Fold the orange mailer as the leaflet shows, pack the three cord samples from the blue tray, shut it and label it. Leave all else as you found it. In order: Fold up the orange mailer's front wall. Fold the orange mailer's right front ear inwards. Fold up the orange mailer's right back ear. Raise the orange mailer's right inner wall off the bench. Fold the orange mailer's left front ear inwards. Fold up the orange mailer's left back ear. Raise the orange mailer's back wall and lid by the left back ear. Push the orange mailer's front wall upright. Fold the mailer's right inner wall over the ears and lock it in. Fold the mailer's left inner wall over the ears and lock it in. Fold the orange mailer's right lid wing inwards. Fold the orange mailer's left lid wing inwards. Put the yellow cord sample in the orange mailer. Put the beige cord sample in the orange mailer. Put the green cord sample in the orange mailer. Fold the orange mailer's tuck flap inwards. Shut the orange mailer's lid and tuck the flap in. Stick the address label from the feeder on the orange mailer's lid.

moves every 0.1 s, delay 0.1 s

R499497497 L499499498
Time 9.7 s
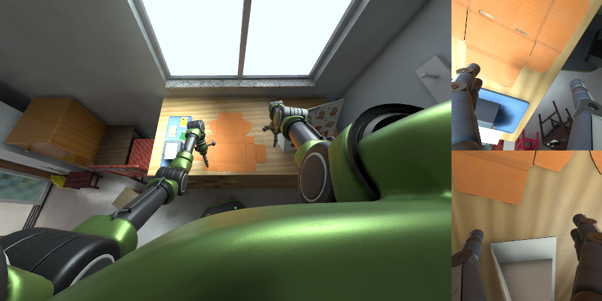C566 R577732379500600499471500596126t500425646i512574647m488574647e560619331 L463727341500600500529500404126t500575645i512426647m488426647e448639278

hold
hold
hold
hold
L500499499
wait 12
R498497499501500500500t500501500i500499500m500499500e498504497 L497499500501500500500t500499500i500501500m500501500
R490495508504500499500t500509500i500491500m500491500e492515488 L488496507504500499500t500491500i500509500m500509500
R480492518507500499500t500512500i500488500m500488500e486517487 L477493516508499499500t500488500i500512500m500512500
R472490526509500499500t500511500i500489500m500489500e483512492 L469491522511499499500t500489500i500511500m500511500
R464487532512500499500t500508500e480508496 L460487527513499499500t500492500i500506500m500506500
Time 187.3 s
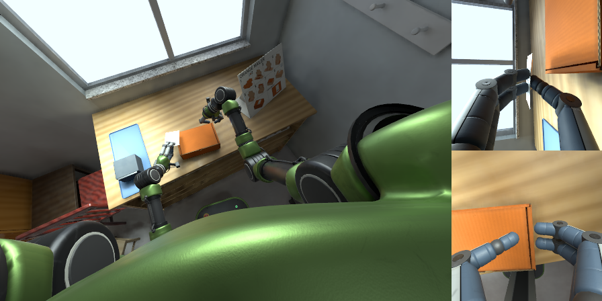C566 R478683376494598517594500533020t500481629i512518631m488518630e532646295 L432678339514517598496598483000t500510646i512497644m488497644e448651204

R480502498499500500500 L562502522497495500500
R464503496499500499500 L562503522497494500500t500491496i500507497m500508496
R466503496499500499500 L562503522497493500500
R479501497 L559503520497493500500
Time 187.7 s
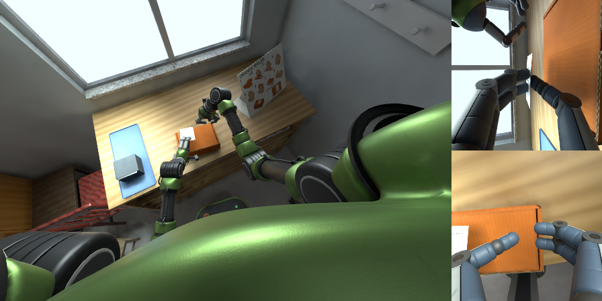C566 R471684376495599516594500533020t500481629i512518631m488518630e530645296 L449679345508520598497598480000t500510646i512497644m488498644e441652207

L543501513
R499499499 L525500506
hold
hold
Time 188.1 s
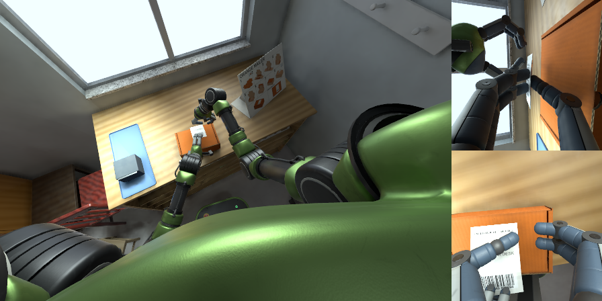C566 R468684375495599515594500533020t500481629i512518631m488518630e527644297 L462680349503522597498597478000t500510646i512497644m488498644e438653216

hold
hold
hold
R490502494498500500500 L499502500491501497500t500493498i500505498m500506498
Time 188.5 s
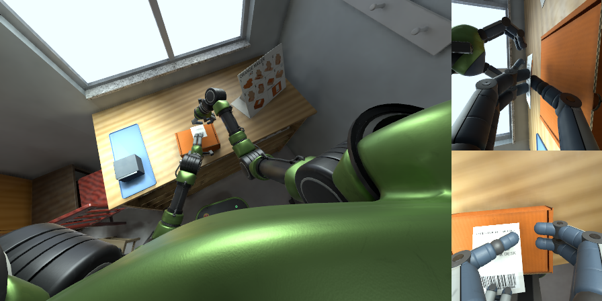C566 R468684375495599515594500533020t500481629i512518631m488518630e527644297 L463680350503523597498597477000t500510646i512497644m488498644e438653216

R479504488497501499500 L499505500483501495500t500498499i500502499m500502499
R470506483496501499500 L499511500483502495500t500501500i500499500m500499500
R469509482496501499500 L499516499t500502500i500498500m500498500
R478519484494501498500 L500514499t500503500i500496500m500496500
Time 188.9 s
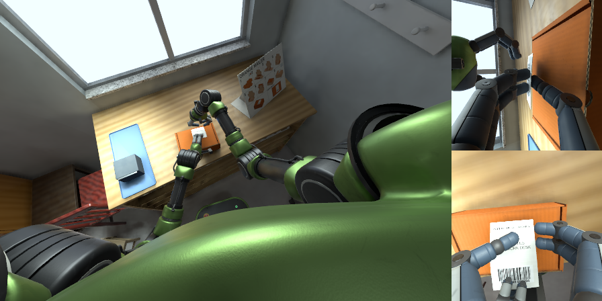C566 R460686371496599511595500532020t500481629i512518631m488518630e524643297 L462683350506537593502593462000t500512646i512496644m488497644e440654221

R489528488493500498500 Lt500504499i500495500m500495500
R498528492494500498500 Lt500505499i500492501m500492501
R501523495496500499500 Lt500505499i500493502m500492502
R502517497497500499500 Li500494502m500493502
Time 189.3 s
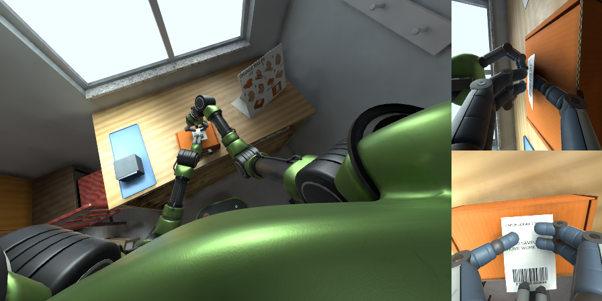C566 R457694368498600505595500532020t500481629i512518631m488518630e522642298 L463685350506538592502592461008t500516646i512491645m488491645e440654221

R501514498497500499500 L500500499
Li500497501
R501506499 Lt500499500
hold
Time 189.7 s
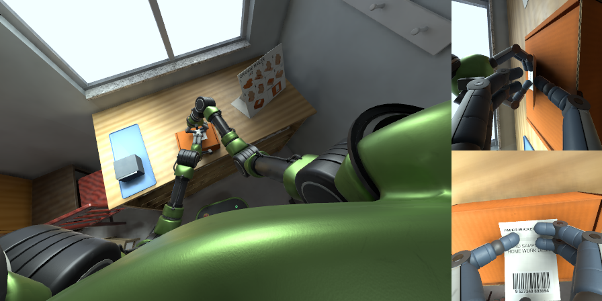C566 R457697368499600502595500532019t500482628i512518630m488518630e521641300 L462686350506538592502592462016t500519645i512486647m488486646e440654221

Rt500498502 Lt500498500m500499500
Lt500498500
Lt500498500
Rt500497503m500499501 Lt500498499
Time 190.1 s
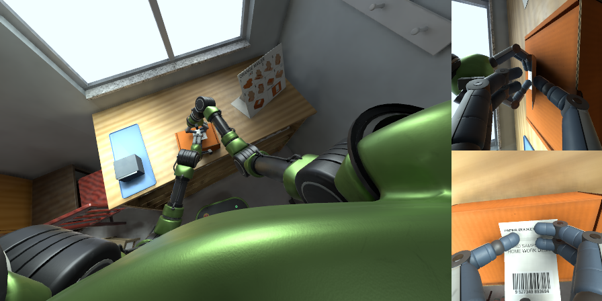C566 R457697368499600502595500532019t500482628i512518630m488518630e521641300 L462686350506538592502592462015t500518646i512485647m488485646e440654221

Lt500498499
Lt500498499
Rt500497504
L501499498t500498500
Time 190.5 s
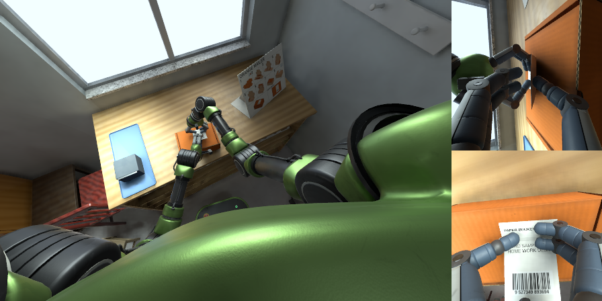C566 R457697368499600502595500532019t500482628i512518630m488518630e521641300 L462686350506538592502592462015t500517645i512485647m488485646e440654221

Rt500496504 L502499495
L503499492
L504499489t500497499
Rt500495504m500501500 L505499486
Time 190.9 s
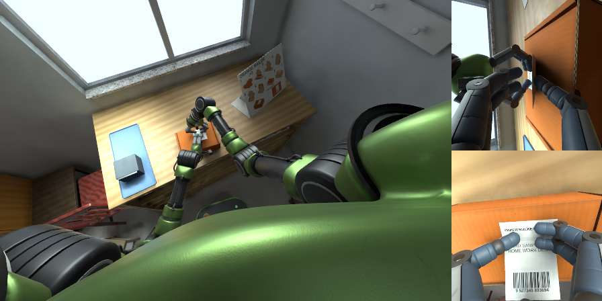C566 R457697368499600502595501532018t500483629i512518631m488517631e521641300 L463686349506538592502592462016t500518646i512485647m488485646e440654221

Rt500494504 L506499484t500496498
L507498481t500497499
Rt500494504 L507498478t500501500
Rt500494504 L506498480
